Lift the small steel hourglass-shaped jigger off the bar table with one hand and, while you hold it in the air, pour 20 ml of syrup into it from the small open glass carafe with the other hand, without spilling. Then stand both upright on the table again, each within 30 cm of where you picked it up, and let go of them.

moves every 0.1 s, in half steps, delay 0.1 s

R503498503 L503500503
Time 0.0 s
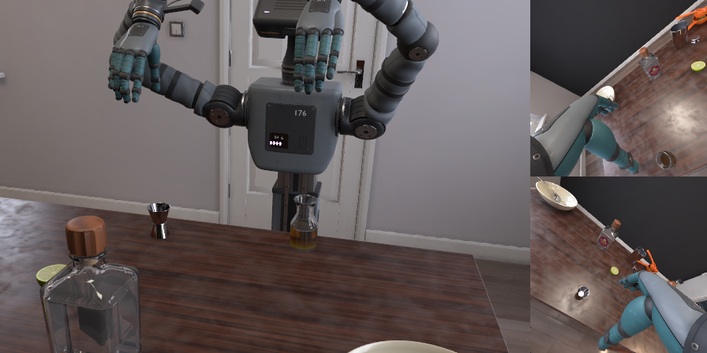C521 R441553506500600500481500402096t515488623i521606624m504606625r487607622l472604602e414548570 L521538464500600500519500598096t515512623i521394624m504394625r487393622l472396602e579524511

Rm500498500
Ri498500500m500481499r500489501l500498501
Ri496500500m500456485r500458494l502476507
Ri495500500m502446462r502437467l506446496
Rm502461457r503451448l507440468
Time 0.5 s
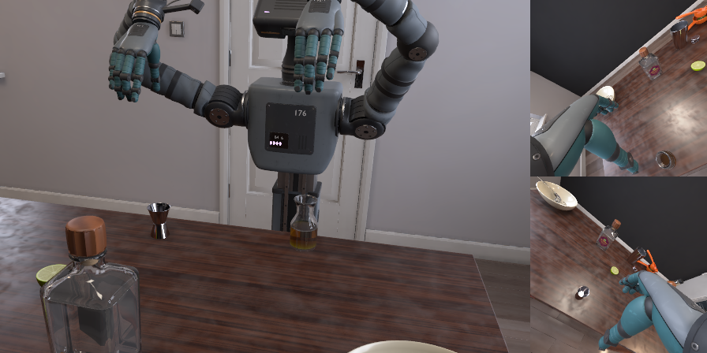C521 R441553506500600500481500402085t515488623i518605624m504570616r487575619l473587608e414547570 L521538464500600500519500598096t515512623i521394624m504394625r487393622l472396602e579524511

Ri498500500m502484470r502479458l505463455
Rl501490466
Rm500499494
R503500500i500499500m500500496r500501495l500501494 Lm500501500r500501500
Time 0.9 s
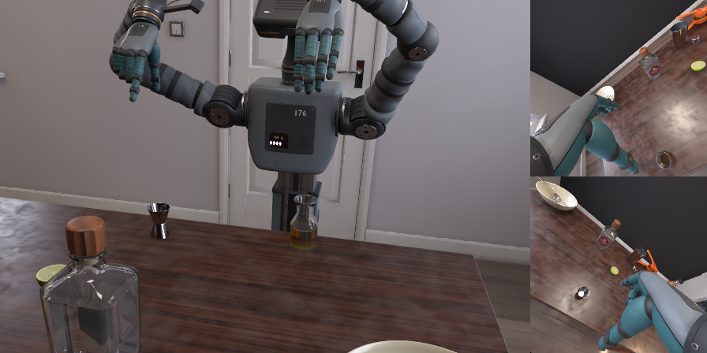C521 R441553506500600500481500402072t515488623i515605624m506544578r490539570l478538564e414547570 L521538464500600500519500598096t515512623i521394624m504394625r487393622l472396602e579524511

R501506499497502497500t500506501i500494501 L510508505500500506500t500496501i500505501m500505500r500505500l500503502
R500516497493506490500t500511501i500489501l501501498 L518520508501498513500r500505500
R499528496491510481500t500512501i500486501 L528536513502496523500t500496501i500505501m500505500r500505500l500503502
R495540491489512475500t500512500i500493500 L537552517503494530500t500494500i500505500m500505500r500505500l500504502
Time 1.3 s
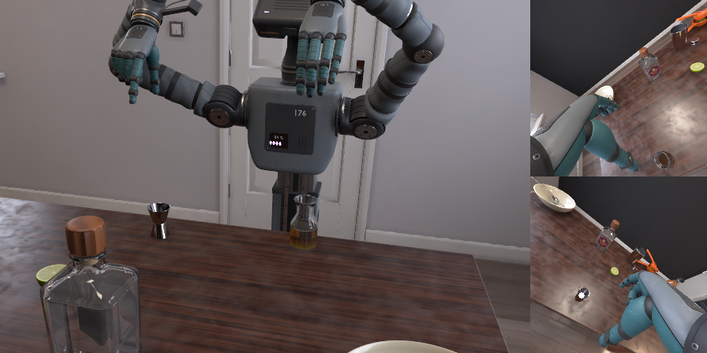C521 R440556505506600497478498403058t515496624i515596625m506544575r490540566l479539560e412552572 L522541465493600500518501598094t515508624i521399625m504398625r488398622l472398604e588528510

R491550490486514472500t500505500i500494500 L542562519504494534500t500498500i500501500m500501500l500504502
R491552490486514472500i500499500 L543568521502494536500t500490502i500504501m500502500r500503500
R490554492487514471500t500507500i500491500m500500499r500500499l500500499 L543574521504494534500t500498500i500501500m500502500l500499500
R490558492487514471500t500503500i500499500m500499500r500499500l500499500 L543578521504494534500t500491501i500505500m500503500l501500500e586576533
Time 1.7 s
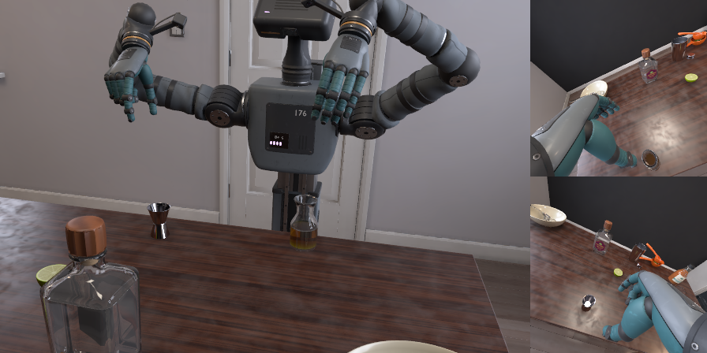C521 R439567502526596485467495406048t515504624i515589625m506544575r490540566l479539560e409566579 L530555469468595501513503599083t515501625i521404626m504402625r488403622l472402606e610543512

R490562492486514472500t500506500i500494500m500500499r500500499l500500499 L542578519504494534500t500484500i500508500m500504500
R492560494486516472500t500499500i500503500m500500501r500500501l500500501 L539578519504494534500t500503499i500498499m500501500l500501500
R492562494487516471500m500500501 L537580517504494534500m500499500
R492562494486514472500m500500501 L533580516503494533500
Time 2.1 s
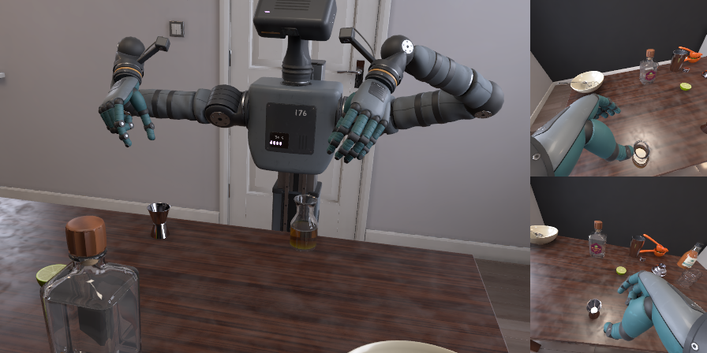C521 R437580499543586472455494411041t515508624i515585625m506544574r490540566l479539559e411582588 L538572473444583501507503600074t515495625i521407625m504405625r488403622l473404607e626561524

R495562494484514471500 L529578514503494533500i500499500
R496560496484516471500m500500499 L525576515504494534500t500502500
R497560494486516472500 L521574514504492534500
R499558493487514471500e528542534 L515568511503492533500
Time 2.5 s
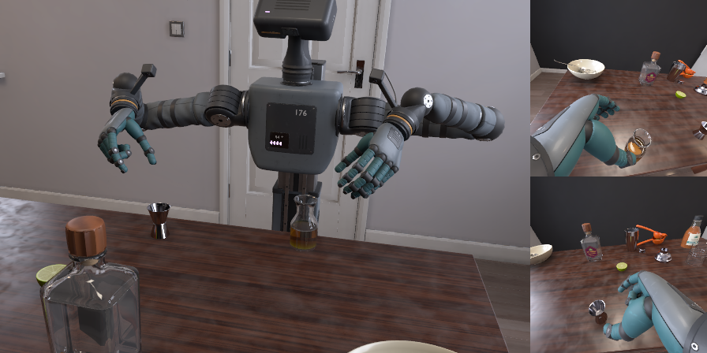C521 R436593497557570457444495417044t515507624i515587625m506544574r490540567l478539560e417593598 L543589475424566500502502600084t515503624i521404625m504404625r488403622l473406607e633575541

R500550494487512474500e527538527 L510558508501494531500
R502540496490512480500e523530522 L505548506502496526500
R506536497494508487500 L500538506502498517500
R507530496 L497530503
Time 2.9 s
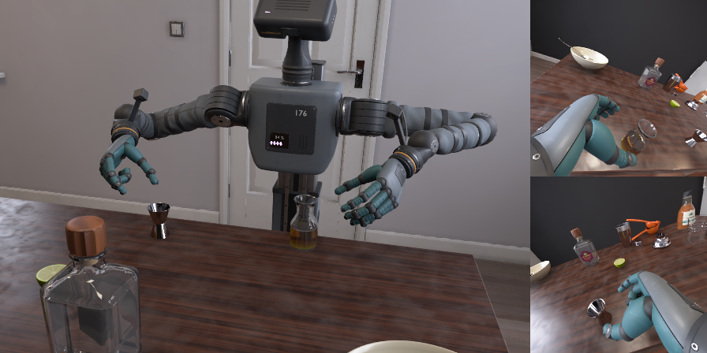C521 R437602495564557448437499423044t515507624i515587625m506543574r490540567l478539560e421599603 L544599477413549498498500600084t515503624i521404625m504404625r488403622l473406607e634578548

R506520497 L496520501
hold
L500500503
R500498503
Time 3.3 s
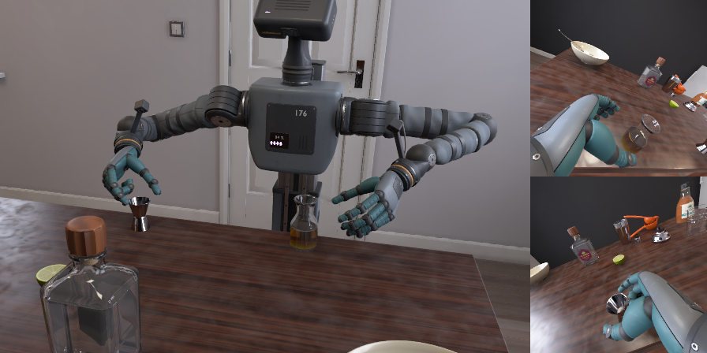C521 R438607494564554446436500423044t515507624i515587625m506543574r490540567l478539560e422600604 L543604477412547498498500600084t515503624i521404625m504404625r488403622l473406607e634578548

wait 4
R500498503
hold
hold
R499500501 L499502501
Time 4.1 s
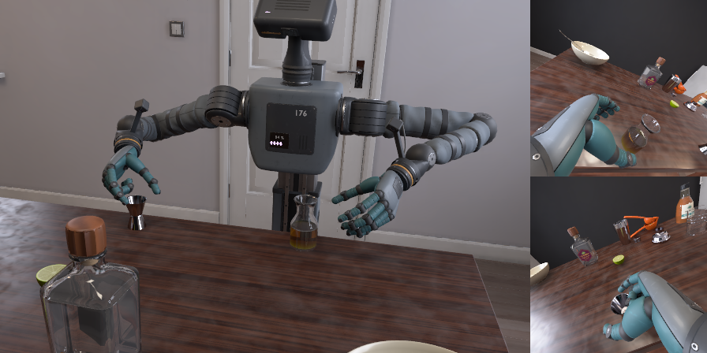C521 R438607494564555446436500423044t515507624i515587625m506543574r490540567l478539560e422600604 L543604477412547498497500600084t515503624i521404625m504404625r488403622l473406607e634578548

R490500501 L489508499
R480500502 L477514499
R479512503 L465520500
R483526502 L460524501
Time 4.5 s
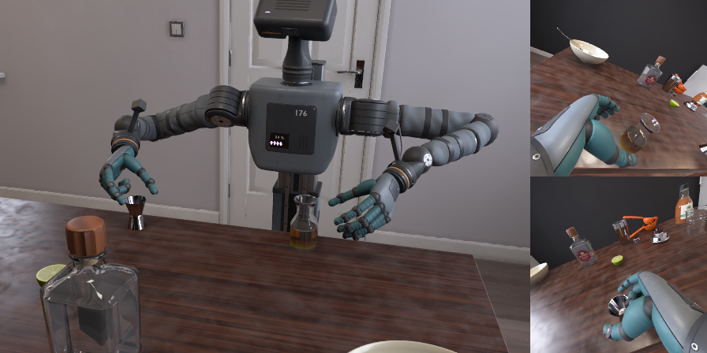C521 R435607494564555446436500423044t515507624i515587625m506543574r490540567l478539560e422599604 L540606477412547498498500600084t515503624i521404625m504404625r488403622l473406607e634578544

R490532501e507510502 L459524502499498499500
R500532500t500503500i500497500 L457522501t500497500i500503500m500503500r500503500l499499500
R506530497i500496500r500500499l500500499 L463518501t500496500m500501500
R509526498t500508500i500492500m500500498r500500497l500500498e496492498 L470514500t500492501i500505501m500502500r500505500l500501501e482504457
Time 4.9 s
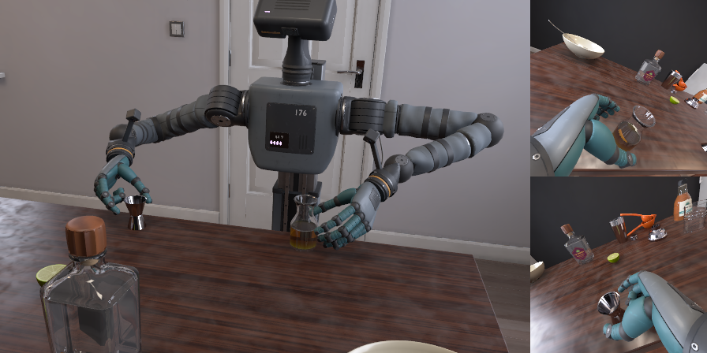C521 R433614494564554446436500423042t515508624i515586625m506543574r490540567l478539560e423601604 L530612476412548497497500600081t515501624i521406625m504405625r488405622l472406607e629574528

R509516498t500503500i500496500m500500501r500500499l501500500e492484500 L479510500t500497500i500503500m500504500e486510470
R507508499m500500501e492484497 L486508502500500503500t500497500i500503500m500502500
R504504499500500500500t500506500i500493500m500500499l501500500 L493502501t500501500i500500499m500502500
Rt499500500i500498500m501500500r500500501l500500501 L499500501t500498500i500501500m500501500
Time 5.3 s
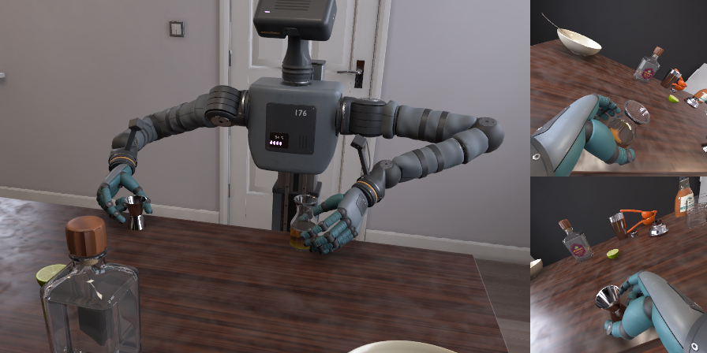C521 R434617493564555446436500423035t515512624i515580625m506543574r490540565l479539559e422598604 L525614476412547497497500600072t515496625i521410625m504408625r488409622l473408608e627576523

Rt500506500i500494500m500500499r500500499l500500499 Lt500501500i500499500m500502500
Rt500501500i500498500m500500501r500500501l500500501 Lt500500499i500504500m500503500r500503500l500506501
Rt500504500i499495500 Lt500497500i500506500m500505500r500505500l500508501
Rt500504500i499495500r500500501 Lm500505500r500505500l500507501
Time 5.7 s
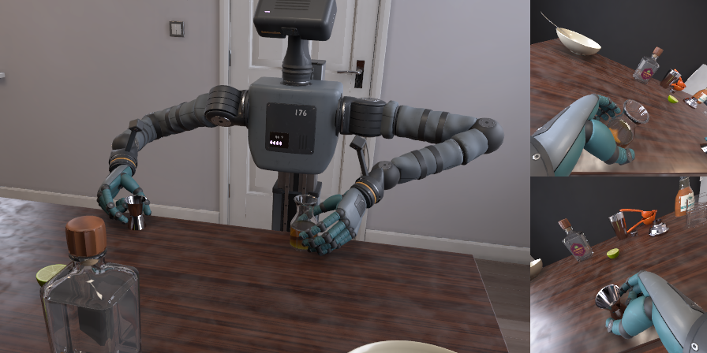C521 R434618493564554446436500423027t515517624i516575625m506543573r490540565l479539559e422598604 L525614476411546497497500600071t515496625i521411625m504410625r488410622l473409608e627576523

Rt500505500i500495500 Lt500495500i500506500m500505500r500505500l500506500
Rt500505500i500495500l500500499 Li500505500m500505500r500505500l500505500
Rt500505500i500495500 Lt500496500i500505500m500505500r500505500l500505500
Rt500504500i500495500 Lt500496500i500505500m500505500r500505500l500505500
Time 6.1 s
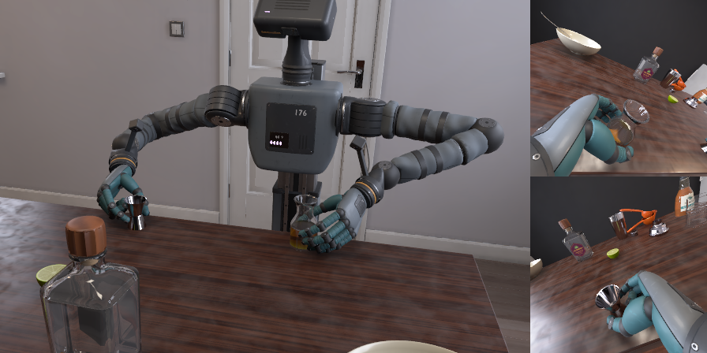C521 R434618493564554446436500423019t515522624i515568625m506543574r490540566l479539560e422598604 L525614476411546497497500600058t515491624i521419625m504417625r488417622l473420609e627576523

Rt500505500i500495500 Lt500495500i500505500m500505500r500505500l500505500
Rt500505500i501495500 Li500505500m500505500r500505500l500505500
Rt500505500i501494500 Lt500501500i500499500m500505500r500505500l500505500
Rt500503499i500496499r500500499 Lt500498500i500501500m500501500r500505500l500501500
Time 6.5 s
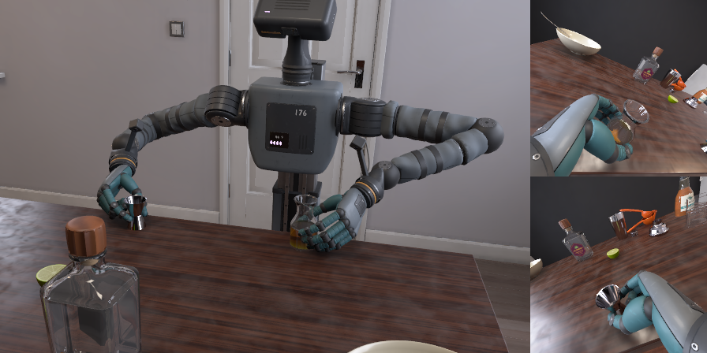C521 R434618493564554446436500423012t515526625i516564626m506543574r490540566l479539559e422598604 L525614476412546497497500600051t515489625i521423625m504422625r488423622l473426609e627576523

Rt501507498i501492497m500500498r500500498l500501499 Lt500491499i500504499l500499500
Rt501512496i502488495m500500497r500500497l501500497 Lt500484498i500507499m500502499r500501500
Rt501514496i502488496m500500497r500500497l501501497 Lt500483498i500507499m500503499r500502500
Rt501514496i502488496m500500497r500500497 Lt500483498i500508499m500505499
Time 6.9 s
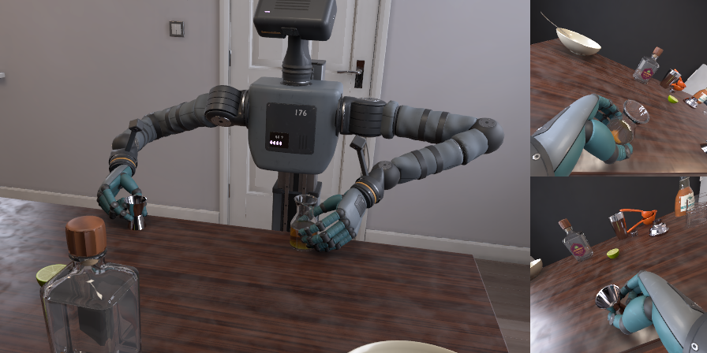C521 R434618493564554446436500423011t515527624i516562625m506544572r490540564l479539558e422598604 L525614476412546497497500600049t515488624i521424625m504423625r488425622l472426609e627576523

Ri502487496m500500497r500500497l501501498 Lr500503499l500501500
Rm500500497r500500497l500500498
Rt501514497m500500497r500500497l500500498
Ri501486496m500500497r500501497l500500498
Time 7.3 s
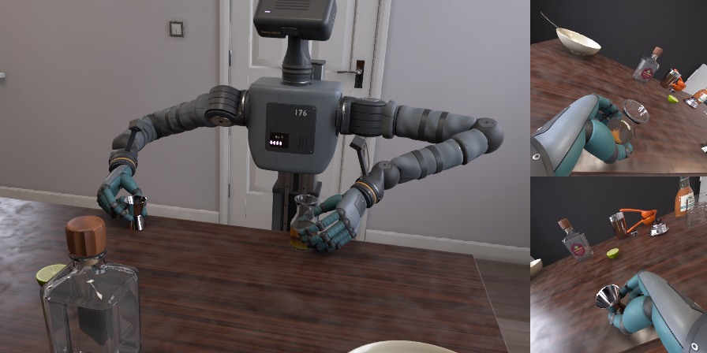C521 R434618493564554446436500423010t516528624i516562625m506544568r490540560l479540554e422598604 L525614476412547497497500600049t515487624i521424625m504423625r487425621l472427609e627576523

Rm500500497l500501498
Rt501514496m500500497r500501498l500501498
L503500503
Rm500501498r499501498l500501499
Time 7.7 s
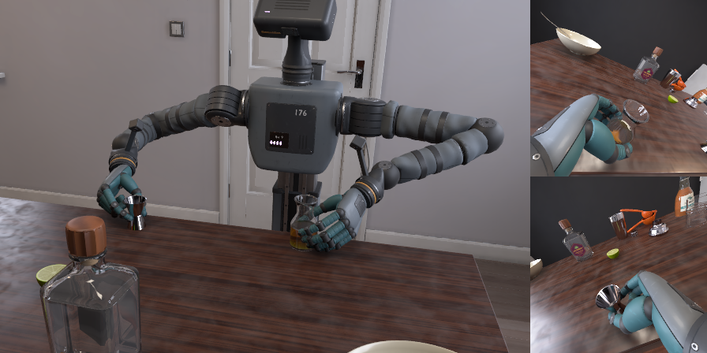C521 R434618493564554446436500423010t515528624i515562625m507544564r490541557l478541552e422598604 L525614476412547497497500600049t515487624i521424625m504423625r487425621l472427609e627576523

hold
hold
R503486500r500502499e493488498 L503486500
R507470499e486472494 L500468497499500499500
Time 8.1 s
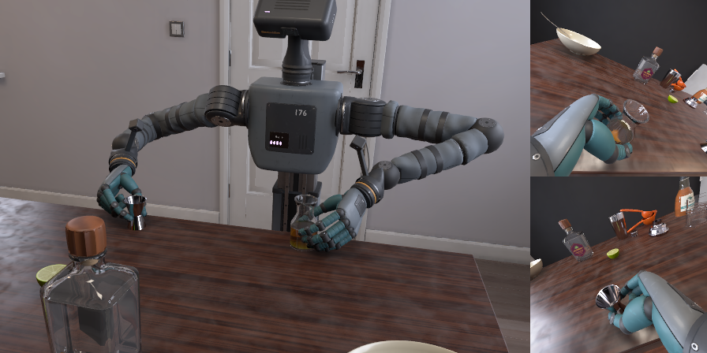C521 R434617493564554446436500423011t515528624i515562625m507545563r490542556l478542551e421597604 L525614476412547497497500600049t515487624i521424625m504423625r487425621l472427609e628576524

R520456490e477458486 L491450484494504497500
R537450478500498500500e470456470 L483442467493508495500
R553452463500494500500e463448450 L476442446485512492500
R566460454500492500500e459440434 L468446432475516487500
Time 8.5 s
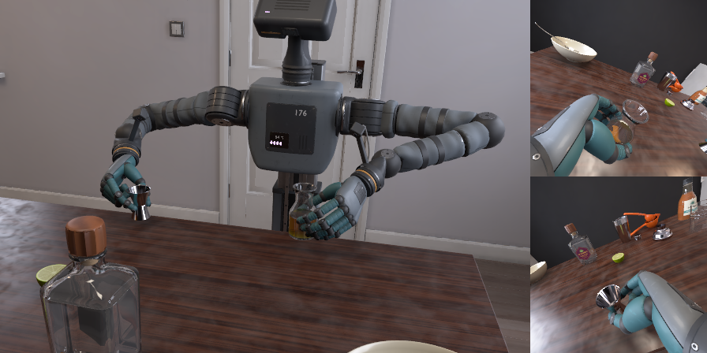C521 R440608489565555447437500423011t515528624i515562625m507545563r490543556l478542551e415587598 L522603471413549499501505600049t515487624i521424625m504423625r487425621l472427609e625569519

R575472451500492500500e464438419 L463456426472518487500
R579478450499494499500 L461464424471518489500
R579482450499494499500 L460470429471518489500
R579486450499494499500 L460474431469518490500
